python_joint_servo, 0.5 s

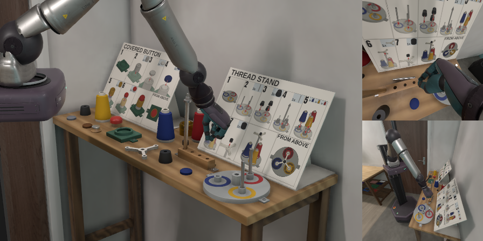R joints 7 56 17 96 -19 5 27, 578 117 107, -24 29 -93, 97 -4 -26, 0, tips 15 41 124, 17 52 126, 7 43 68, -10 41 61, -21 40 55. Torso joints 813. Base. Camera 359 -1384 674, 8 94 -32, 100 -9 0
arm.servo_j([0.125, 0.981, 0.297, 1.680, -0.327, 0.090, 0.479])
arm.gripper.move(0.000)
arm.move_thumb(0.015, 0.041, 0.124)
arm.move_index(0.017, 0.052, 0.126)
arm.move_middle(0.007, 0.043, 0.068)
arm.move_ring(-0.010, 0.041, 0.061)
arm.move_little(-0.021, 0.040, 0.055)
torso.move(0.813)
base.move(0.000, 0.000, 0.000)

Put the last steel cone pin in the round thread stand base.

arm.servo_j([0.165, 1.166, 0.552, 1.403, -0.426, 0.499, 0.186])
arm.move_thumb(0.015, 0.045, 0.122)
arm.move_index(0.018, 0.048, 0.124)
arm.move_little(-0.020, 0.040, 0.055)
